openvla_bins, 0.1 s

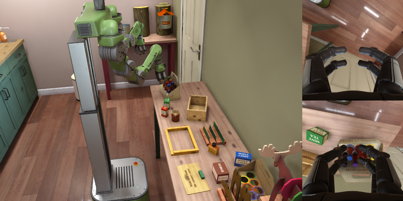R 82 -157 1977, 19 81 55, -29 -49 82, 27, tips 19 -21 146, 18 22 146, -18 22 146, -18 -22 147. L -100 -427 2353, 4 85 52, -54 -42 73, 26, tips 19 21 131, 18 -21 130, -18 -22 130, -18 22 131. Base. Camera 1879, -4 -85 -52

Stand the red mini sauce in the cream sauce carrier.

119 134 113 128 128 128 55 128 128 128 128 128 128 128 128 128 128 128 128 128 128 128 128 128 128 54 128 128 128 128 128 128 128 128 128 128 128 128 128 128 128
